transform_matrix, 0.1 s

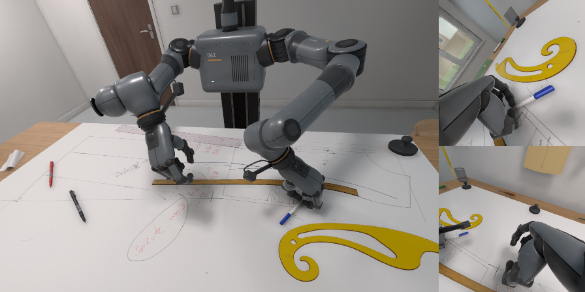R 664 10 129, -25 41 -88, 97 13 -21, 18, tips 17 22 108, 26 71 109, 6 43 74, -13 40 66. L 616 288 3, -16 10 -98, -35 -94 -4, 0, tips 17 -35 108, 24 -53 110, 6 -44 73, -13 -40 65. Camera 993 204 475, -75 -26 -60, -24 96 -11
right matrix: -0.028 0.969 -0.247 0.664 0.900 0.132 0.415 0.010 0.434 -0.211 -0.876 0.129; gripper: 0.018; thumb: 0.017 0.022 0.108; index: 0.026 0.071 0.109; middle: 0.006 0.043 0.074; ring: -0.013 0.040 0.066
left matrix: 0.924 -0.350 -0.155 0.616 -0.338 -0.936 0.101 0.288 -0.181 -0.041 -0.983 0.003; gripper: 0.000; thumb: 0.017 -0.035 0.108; index: 0.024 -0.053 0.110; middle: 0.006 -0.044 0.073; ring: -0.013 -0.040 0.065

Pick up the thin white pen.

right matrix: -0.027 0.969 -0.245 0.663 0.901 0.130 0.413 0.010 0.432 -0.210 -0.877 0.129; middle: 0.006 0.043 0.075
left matrix: 0.924 -0.350 -0.155 0.617 -0.337 -0.936 0.101 0.288 -0.180 -0.041 -0.983 0.014; thumb: 0.018 -0.042 0.105; index: 0.023 -0.046 0.106; middle: 0.006 -0.044 0.070; ring: -0.013 -0.040 0.062
